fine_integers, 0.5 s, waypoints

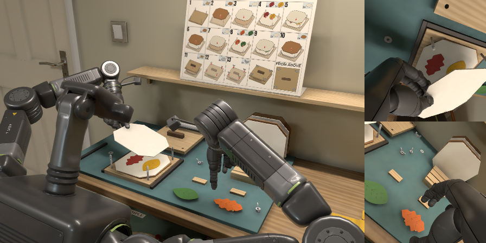R 433 -234 125, 0 0 -100, 99 17 0, 63, tips 15 8 124, 24 85 126, 6 86 125, -9 40 66, -21 39 59. L 539 143 141, -54 -81 -22, 0 -26 96, 0, tips 15 -41 125, 23 -54 125, 4 -52 125, -10 -43 56, -22 -42 51. Base. Camera -238 -512 578, 80 46 -39, 49 -87 -1
43292,-23397,12492,-20253,-24015,-56,6264,1477,795,12427,2394,8540,12559,618,8580,12480,-945,4030,6574,-2146,3883,5925,53862,14267,14050,17808,-4037,-5270,0,1459,-4118,12453,2349,-5365,12487,418,-5193,12531,-1026,-4273,5585,-2182,-4168,5117,0,0,0

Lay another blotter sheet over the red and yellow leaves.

43291,-23414,12493,-20252,-24017,-57,6245,1465,823,12427,2388,8590,12549,617,8597,12482,-957,4047,6543,-2130,3883,5932,54103,14583,11997,17567,-4683,-4885,50,1559,-6118,11653,2158,-4482,12125,483,-4140,11967,-1048,-4306,5566,-2142,-4165,5114,-2,-17,-3
